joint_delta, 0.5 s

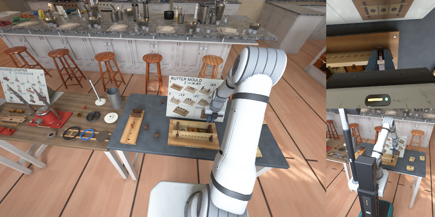R joints 12 38 108 0 34 -10, 563 -107 881, 0 0 -100, -3 -100 0, 15. Torso joints 531. Base. Camera 4 157 1563, 69 6 -72, 8 -100 0

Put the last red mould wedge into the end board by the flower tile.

R479463509500528557503 B500500500
